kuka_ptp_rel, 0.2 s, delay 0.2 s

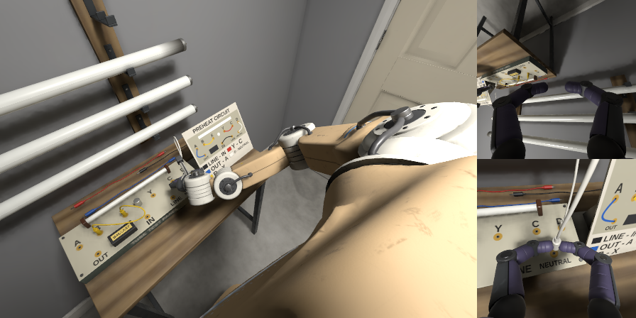R joints 42 33 -84 93 15 -72 168, 506 -252 844, 73 -22 -65, -24 -97 6, 6, tips 0 -12 130, 0 11 130. L joints -2 102 -28 139 -19 -22 4, 344 352 988, 58 -27 -77, 42 91 0, 24, tips 0 21 130, 0 -20 131. Torso joints 563. Base. Head -47 48. Camera 70 -56 1431, 45 -49 -75, -73 -68 0

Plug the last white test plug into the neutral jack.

R: GRIP(0.0)
R: SET_thumb({thumb_x 0.0, thumb_y -4.4, thumb_z 4.0})
R: SET_index({index_x 0.0, index_y 6.1, index_z 6.3})
L: GRIP(25.0)
